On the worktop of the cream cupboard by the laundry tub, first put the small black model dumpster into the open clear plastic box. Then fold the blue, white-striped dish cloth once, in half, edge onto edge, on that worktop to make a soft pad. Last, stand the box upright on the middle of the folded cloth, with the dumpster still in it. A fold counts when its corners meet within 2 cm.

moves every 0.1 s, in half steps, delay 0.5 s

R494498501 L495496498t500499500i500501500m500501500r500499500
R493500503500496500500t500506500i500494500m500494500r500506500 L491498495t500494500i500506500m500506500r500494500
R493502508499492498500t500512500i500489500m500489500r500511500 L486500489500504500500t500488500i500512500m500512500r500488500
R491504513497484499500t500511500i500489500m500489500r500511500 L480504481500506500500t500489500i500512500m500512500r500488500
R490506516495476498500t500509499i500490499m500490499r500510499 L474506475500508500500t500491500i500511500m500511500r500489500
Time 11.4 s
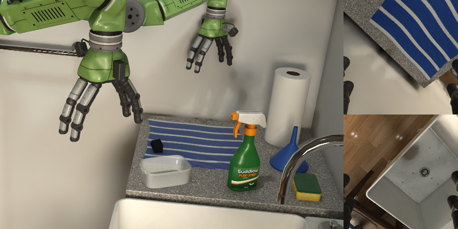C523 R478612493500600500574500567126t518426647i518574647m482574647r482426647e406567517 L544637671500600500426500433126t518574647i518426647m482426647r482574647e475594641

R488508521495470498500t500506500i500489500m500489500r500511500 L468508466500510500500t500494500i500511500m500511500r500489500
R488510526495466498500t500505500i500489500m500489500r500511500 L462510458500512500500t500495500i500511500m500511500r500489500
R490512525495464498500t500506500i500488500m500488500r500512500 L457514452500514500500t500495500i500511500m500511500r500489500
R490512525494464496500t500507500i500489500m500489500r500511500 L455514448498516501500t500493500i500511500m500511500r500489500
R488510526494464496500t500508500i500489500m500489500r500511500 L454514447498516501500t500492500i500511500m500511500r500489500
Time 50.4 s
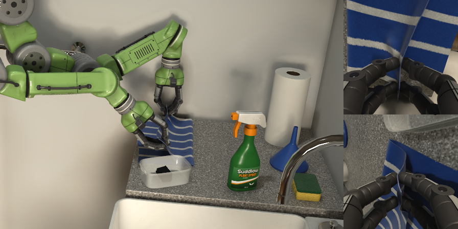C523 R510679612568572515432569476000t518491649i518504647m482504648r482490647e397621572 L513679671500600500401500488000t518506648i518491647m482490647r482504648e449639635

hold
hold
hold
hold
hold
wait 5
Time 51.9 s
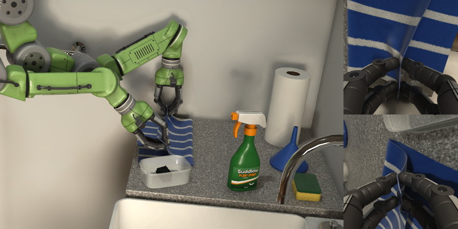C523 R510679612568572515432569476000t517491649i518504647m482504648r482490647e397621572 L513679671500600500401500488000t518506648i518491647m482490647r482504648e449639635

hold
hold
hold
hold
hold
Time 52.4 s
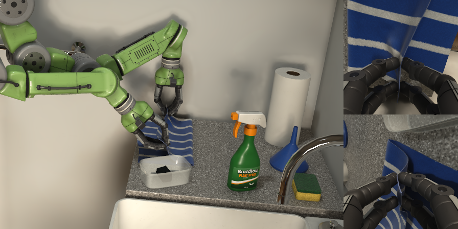C523 R510679612568572515432569476000t517491649i518504647m482504648r482490647e397621572 L513679671500600500401500488000t518506648i518491647m482490647r482504648e449639635

R491498495499500503500 L487500500501500497500
R486500494499500507500 L476502496501500493500
R481500489498500514500 L464504495500500487500
R478502486498500519500 L456506492501500484500
R478502486497500517500 L457508494502500486500
R478506491498500514500 L464508495502500490500t500484492i500521490m500520491r500478488
R480506496499500507500 L475510499t500485493i500519491m500518492r500480490
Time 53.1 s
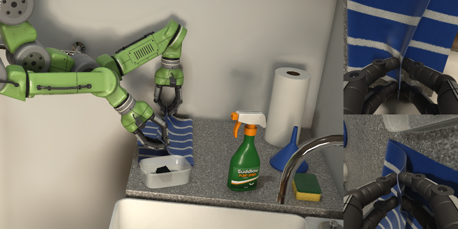C523 R510679612567572515431569476000t517491649i518504647m482504648r482490647e397621572 L513680671501600500401501488000t518506648i518491647m482490647r482504648e448640635

R483510497 L483512502499500498500
R487508500498500501500 L489506501
Lr500480489
Lm500519491
R496498497
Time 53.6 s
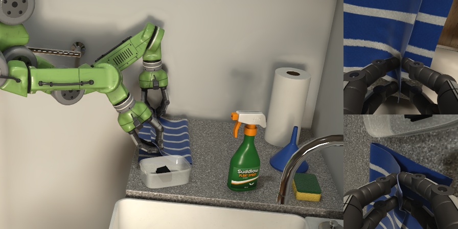C523 R505681609557581513423558475000t517491649i518504647m482504648r482490647e399618571 L503682670513599502402513488000t518506648i518491648m482490647r482504648e435650630

hold
hold
hold
hold
hold
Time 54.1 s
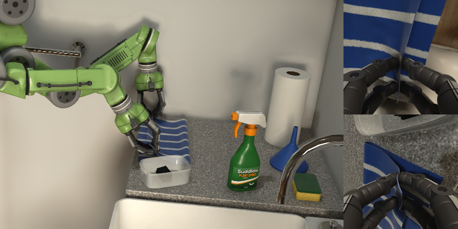C523 R503683609556582513422557474000t517491649i518504647m482504648r482490647e397620571 L501683670514599501402514488000t518506648i518491648m482490647r482503648e433651629

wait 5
R496490500t502527484i500466478m500465476r500534479 Lt500486493i500518491m500518492r500482490
R494484501t502512492i500484490m500483489r500518490 L494496501t500500498i500504497m500504497r500497496
R493484499t502483499i500518500m500518499r500486499 L494494501t500524500i500479500m500480500r500524500
R491486500t502470499i500541500m500535500r500466499 L492494502t500536499i500465499m500465499r500539499
R489488501t501463499i500544501m500545500r500461500 L489492501i500464500m500464500
R487488500t500476499m500532500r500473500 L489488501t500520498m500478499r500526498
R488474499t500490499i500513499m500515498r500489499 L489476501
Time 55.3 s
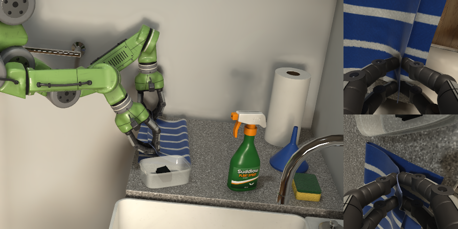C523 R503682609556582513422557474000t517491649i518504647m482504648r482490648e397620571 L501683670514599501402514488000t518506648i518491647m482490647r482504648e433651629

R487464500i500503500r500498500 L489462501i500497500r500505499
R489456501 L491456500
R494456501 L494456501
R496472500 L496472500
R497490499
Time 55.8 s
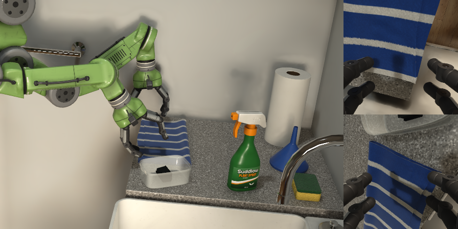C523 R501678609556582513422557474074t519454647i518545647m482545647r482454647e395621571 L500681670514599501402514488072t518544647i518456647m482455647r482543647e432651629

hold
hold
R489494486t500503500i500498500m500497501r500502500 L505492496501500506500t500502500i500498500m500498500r500503500
R479490470t500508500i500492500m500491501r500508500 L513486489499500512500t500508500i500492500m500492500r500508500
R470486452501504502500t500512500i500489500m500488501r500511500 L525478477497502517500t500513500i500487500m500487500r500514500
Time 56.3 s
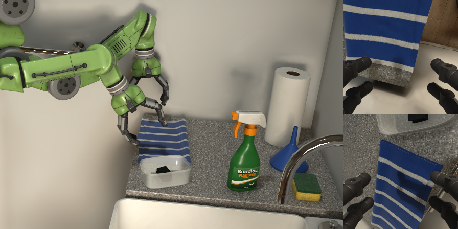C523 R500669609556582513422557474076t519454647i518546647m482547646r482454647e394620570 L498672670514599501402514488076t518546646i518454647m482454646r482546646e433645630

R464482435501508506500t500512500i500488500m500488500r500512500 L529476464498508519500t500513500i500484499m500484500r500516500
R460482422503512510500t500511500i500488500m500488500r500512500 L527478445499520512500t500511500m500489500r500511500
R459482411503514510500t500504499i500494499m500494499r500506499 L519484429500532504500t500507500i500494500
R459480406501516511500t500512497i500482496m500482496r500518496 L513490421500538500500
R459480405500518513500t500501500i500498500m500498500r500501500 L509494418499538498500t500501500
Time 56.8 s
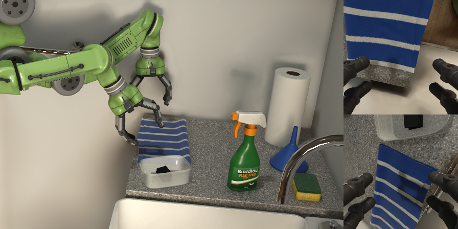C523 R498668606556582513422557474071t519457647i518544647m482544647r482456647e392622568 L500671669509600501401509488081t518549646i518452647m482452646r482548646e435642630

R459480406500518513500t500507499i500490498m500490498r500510498 L508496419499536498500
R460480408502518513500t500496502i500506502m500506502r500495502 L508496421500536500500t500499500
R460482408502518514500 L508498421500538500500
R459482406501516515500t500496501m500506501 L508498419497538499500
R459482406500516513500 L507498417497536499500
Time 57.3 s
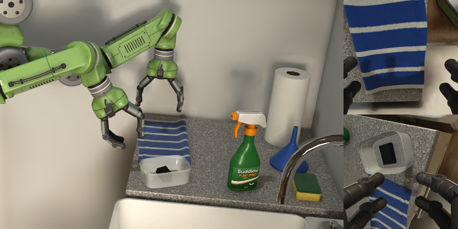C523 R487663581550586508415550486033t519475645i518524645m482524645r482476645e384627558 L507667651500600500401500514113t518565646i518436647m482437647r482564647e440632625

R460482408502518513500i500501500r500499500 L505500418500536500500
R464484415502516513500 L505502418500538500500
R468486429501514511500 L504504416498538501500
R478488449499510507500 L503504414497536499500
R484492468500506504500 L503504414499536498500
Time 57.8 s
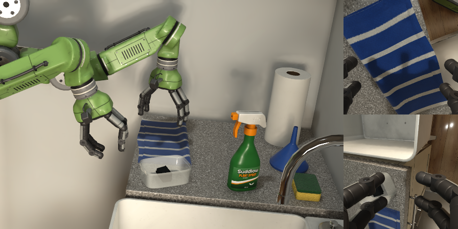C523 R476658556540592502408540501039t519472647i518528647m482527647r482473647e379627548 L510667628500600500412500547112t518564646i518436647m482437647r482564647e439632616

R490496485 L502506417499536498500
Re500482500 L500506418498536501500e496460473
L501504424498534501500e497454475
L500504431499528498500e504484476
L501502451499522498500
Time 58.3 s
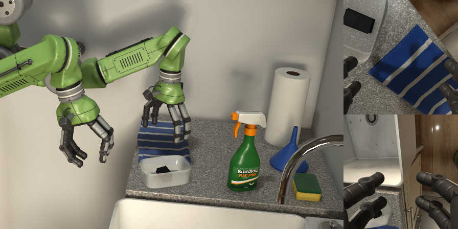C523 R469655537532595499406532512040t519472647i518528647m482528646r482472647e376624541 L512668605500600500434500575112t518564646i518436647m482437647r482564647e439632608

R497498499 L500500469499514498500
L498500486
L496500497498502501500
hold
hold
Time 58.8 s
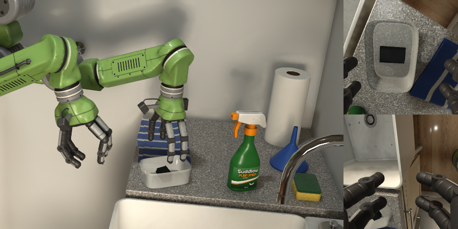C523 R468655536532595499406532513040t519472647i518528647m482528646r482472647e376623540 L513670584500600500460499592112t518564646i518436647m482437647r482564647e440627601

hold
hold
L497510499501498497500
L497522499
L497536499500498500500
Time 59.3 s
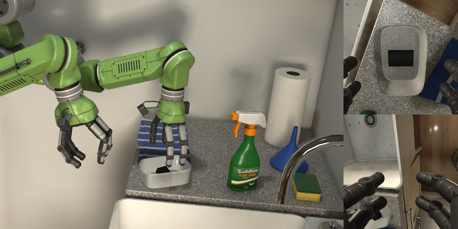C523 R468655536532595499406532513040t519472647i518528647m482528646r482472647e376623540 L513670581499600500465500594112t518564646i518436647m482437647r482564647e441627599

L496546497500498500500
L497542499
L498532501
L498524501
L497518499
L496508500
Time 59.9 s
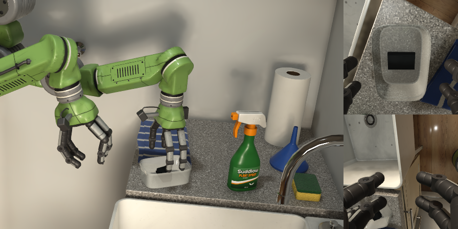C523 R468655536532595499406532513040t519472647i518528647m482528646r482472647e376623540 L513675581500600500463500593112t518564646i518436647m482437647r482564647e440630599

hold
L498498501
hold
Lt500497500i500502500m500503500r500497500
Lt500495500i500504500m500505500r500495500
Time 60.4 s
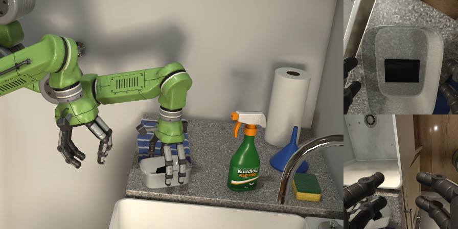C523 R468655536532595499406532513040t519472647i518528647m482528646r482472647e376623540 L514684581500600500463500593112t518564646i518436647m482437647r482564647e440635599

Lt500495500i500504500
Li500504500m500505500r500495500
Lt500498500i500504500m500505500r500495500
Lt500498500i500504500m500505500r500495500
Lt500497500i500504500m500505500r500495500
Lt500497500i500505500m500505500r500495500
Lt500497500i500505500m500505500r500495500
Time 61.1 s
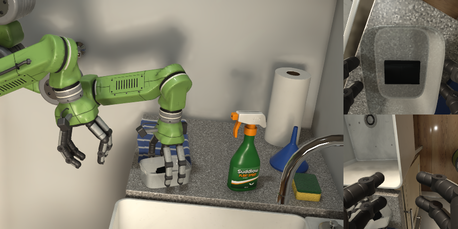C523 R468655536532595499406532513040t519472647i518528647m482528646r482472647e376623540 L514685581500600500463500593103t518559646i518440647m482441647r482559647e439636600

Lt500497500i500505500m500505500r500495500
Lt500496500i500505500m500505500r500495500
Lt500496500i500505500m500501500r500499500
Lt500496500i500505500
Lt500496500i500499500
Lt500500501i500502500m500502500r500498500
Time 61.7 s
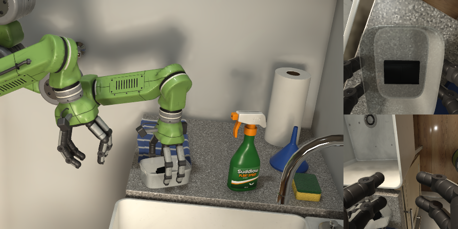C523 R468655536532595499406532513040t519472647i518528647m482528646r482472647e376623540 L514685581500600500463500593092t518555646i518447647m482449647r482551647e439636600

Lt500496500i500508500m500508500r500492500
Lt500493500i500515500m500514500r500486500
Lt500490500i500516500m500516500r500484500
L496494500r500484500
L496482500
L498468501
L497454508500498500500
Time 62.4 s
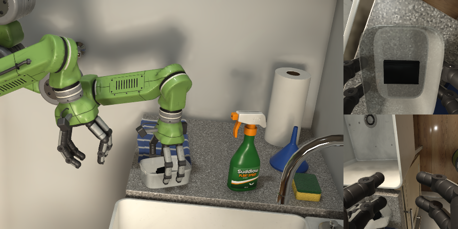C523 R468655536532595499406532513040t519472647i518528647m482528646r482472647e376623540 L514685581500600500463500593084t518550647i518451647m482451646r482550646e439636600

L497446517500494500500
L496458529500484500500
L496476538500474500500
L496490546500468500500
L497496553500466500500
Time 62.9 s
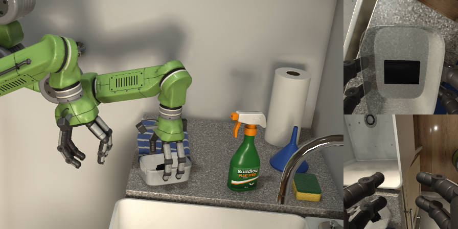C523 R468655536532595499406532513040t519472647i518528647m482528646r482472647e376623540 L513681581500600500463500593081t518549647i518452647m482452647r482549646e440634600

L496498557500466500500
L497498559500466500500e500500518
L497498559500464500500e500498518
L496498557500464500500e502502517
L495498558502466499500e502504517
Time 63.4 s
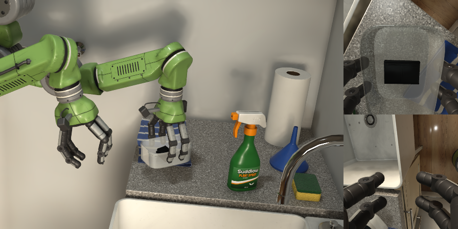C523 R468655536532595499406532513040t519472647i518528647m482528646r482472647e376623540 L513673589501600500447500585081t518549647i518452647m482452647r482549646e439631602

L495498560502466499500e502502517
L497498559500464500500
L496498557500466500500
L496498557502466499500
L496500557500466500500
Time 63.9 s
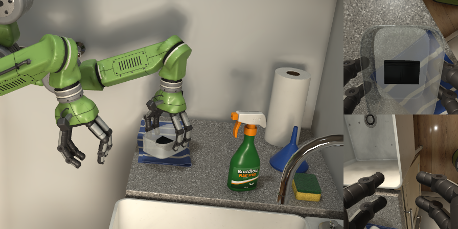C523 R468655536532595499406532513040t519472647i518528647m482528646r482472647e376623540 L513673604501600499424501565081t518549647i518452647m482452647r482549646e438631608

L497498559500466500500
L496498557502466499500
L496498551502468499500
L495498545500474500500
L496498533500482500500
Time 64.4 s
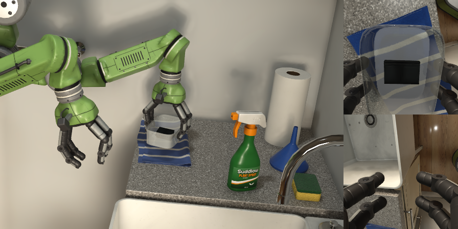C523 R468655536532595499406532513040t519472647i518528647m482528646r482472647e376623540 L513673622501600500406501533081t518549647i518452647m482452647r482549646e439632613

L496498520500488500500
L498496510502494499500
hold
L497498499500500500500
hold
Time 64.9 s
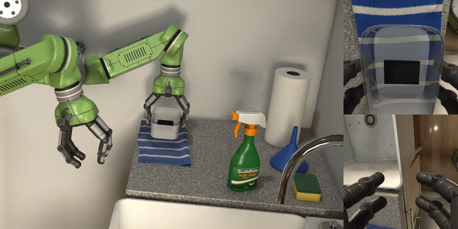C523 R468655536532595499406532513040t519472647i518528647m482528646r482472647e376623540 L513673636501600500400501503081t518549647i518452647m482452647r482549646e440633618

L497500499
L497514499
L497530499
L496538502
L496536502
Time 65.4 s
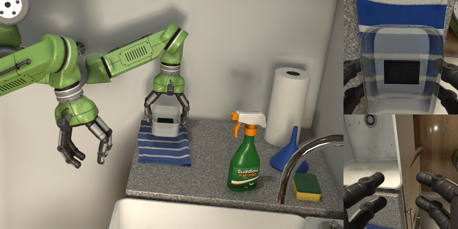C523 R468655536532595499406532513040t519472647i518528647m482528646r482472647e376623540 L513673639500600500400500498081t518549647i518452647m482452647r482549646e441633619

L497528499
L497518499
L497508499
hold
hold
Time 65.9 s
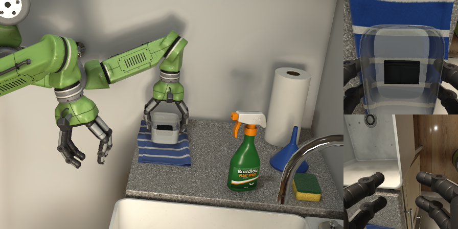C523 R468655536532595499406532513040t519472647i518528647m482528646r482472647e376623540 L513680639500600500400500498081t518549647i518452647m482452647r482549646e440637619

hold
L496498502t500496500i500507500m500507500r500492500
Lt500499500i500500501m500500501r500500501
Lt500501500i500499500m500499500r500501500
Lt500502500i500499500m500499500r500502500
Lt500503500i500498500m500498500r500502500
Lt500503500i500498500m500498500r500503500
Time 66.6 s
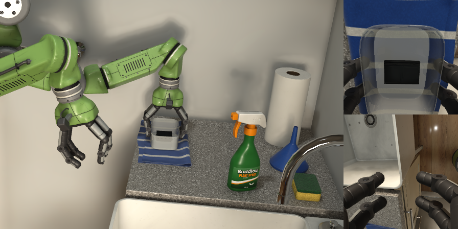C523 R468655536532595499406532513040t519472647i518528647m482528646r482472647e376623540 L513684639500600500400500498081t518549647i518452647m482452647r482549646e440640619

Lt500508500i500492500m500491500r500508500
Lt500511500i500487500m500486500r500512500
Lt500512500i500486500m500486500r500512500
Li500490499m500491499
hold
hold
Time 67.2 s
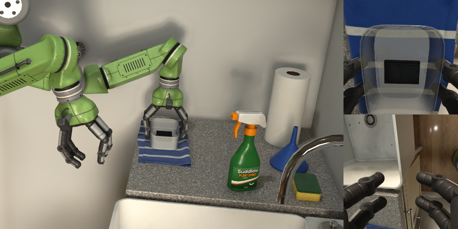C523 R468655536532595499406532513040t519472647i518528647m482528646r482472647e376623540 L513684639500600500400500498087t518552647i518449647m482450647r482552647e440640619

Lr500501500
hold
L497490499
L497476499
L496456500
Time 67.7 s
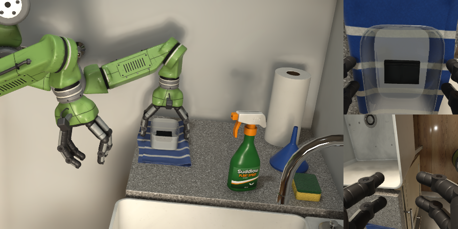C523 R468655536532595499406532513040t519472647i518528647m482528646r482472647e376623540 L513684639500600500400500498117t518567647i518434647m482434647r482566647e440640619

L494438501
L487426500499500498500
L476420501498500492500
L468420502498500487500
L463426502500500487500
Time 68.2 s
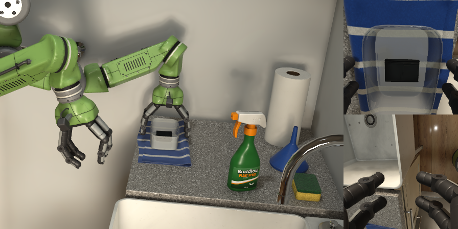C523 R468655536532595499406532513040t519472647i518528647m482528646r482472647e376623540 L513683639500600500400500498118t518567647i518433647m482433646r482567647e440639619

L466438503499500489500
L474458501499500494500
L487476500
L494490501500500500500
hold
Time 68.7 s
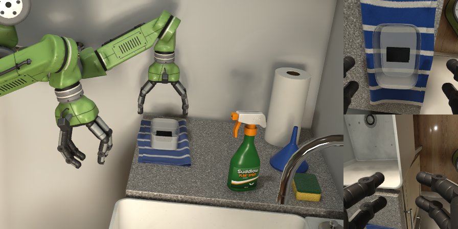C523 R468655536532595499406531513040t519472647i518528647m482528646r482472647e376623540 L510665639505600500400505498118t518567647i518433647m482433646r482567647e436630619

hold
hold
hold
hold
hold
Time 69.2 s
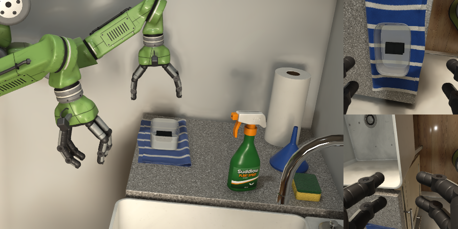C523 R468655536532595499406531513040t519472647i518528647m482528646r482472647e376623540 L504653639512599500401512498118t518567647i518433647m482433646r482567647e431626618

hold
hold
hold
hold
hold
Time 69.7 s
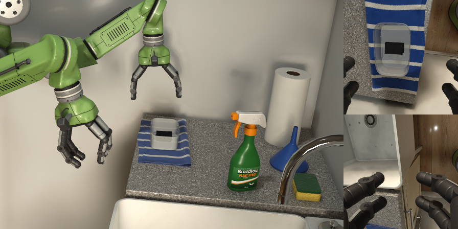C523 R468655536532595499406532513040t519472647i518528647m482528646r482472647e376623540 L503653639512599499401512498118t518567647i518433647m482433646r482567647e431626618

hold
hold
hold
hold
hold
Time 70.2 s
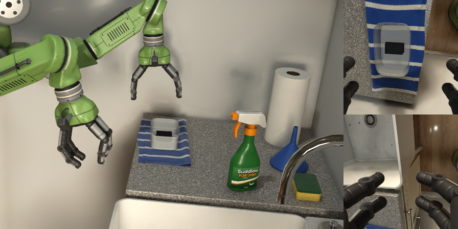C523 R468655536532595499406532513040t519472647i518528647m482528646r482472647e376623540 L504653639512599499401512498118t518567647i518433647m482433646r482567647e431626618

hold
hold
hold
hold
hold
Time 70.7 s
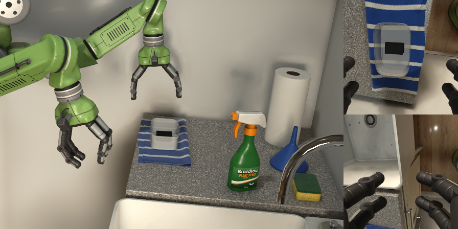C523 R468655536532595499406532513040t519472647i518528647m482528646r482472647e376623540 L504653639512599499401512498118t518567647i518433647m482433646r482567647e431626618

done
